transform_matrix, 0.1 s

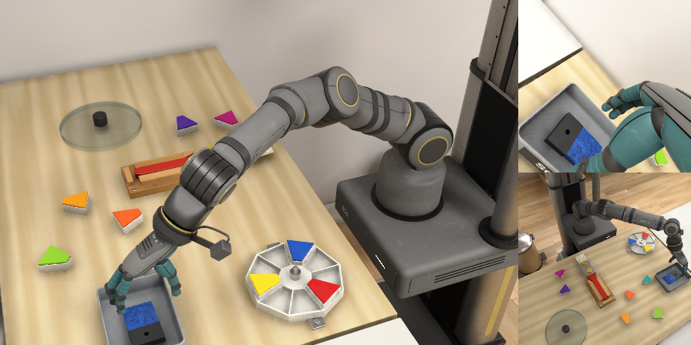R 641 212 81, 0 0 -100, 100 2 0, 70, tips 13 -2 105, 18 81 106, 3 81 106. Base. Camera 716 878 843, -27 -73 -63, -94 35 0
matrix: -0.016 1.000 0.001 0.641 1.000 0.016 -0.001 0.212 -0.001 0.001 -1.000 0.081; gripper: 0.070; thumb: 0.013 -0.002 0.105; index: 0.018 0.081 0.106; middle: 0.003 0.081 0.106
base: 0.000 0.000 0.000

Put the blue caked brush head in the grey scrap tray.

matrix: -0.016 1.000 0.000 0.600 1.000 0.016 -0.002 0.196 -0.002 0.000 -1.000 0.117; gripper: 0.081; thumb: 0.013 -0.010 0.104; index: 0.018 0.089 0.105; middle: 0.003 0.089 0.106
